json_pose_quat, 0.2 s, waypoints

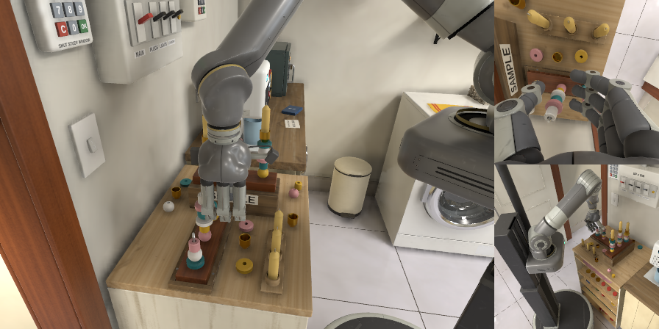R 374 406 155, 1 -3 -100, -71 70 -2, 50, tips 0 -72 176, 30 -2 168, 0 1 171, -30 -3 168. Base. Camera -44 728 564, 65 -59 -48, -66 -75 2
{"arm": {"position": [0.374, 0.406, 0.155], "rotation": [0.002, 0.387, -0.922, 0.014], "gripper": 0.050, "thumb": [0.000, -0.072, 0.176], "index": [0.030, -0.002, 0.168], "middle": [0.000, 0.001, 0.171], "ring": [-0.030, -0.003, 0.168]}, "base": [0.000, 0.000, 0.000]}

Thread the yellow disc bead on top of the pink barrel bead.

{"arm": {"position": [0.347, 0.410, 0.108], "rotation": [0.007, 0.338, -0.940, 0.038], "thumb": [0.000, -0.073, 0.176], "index": [0.030, -0.003, 0.168], "ring": [-0.030, -0.004, 0.167]}}
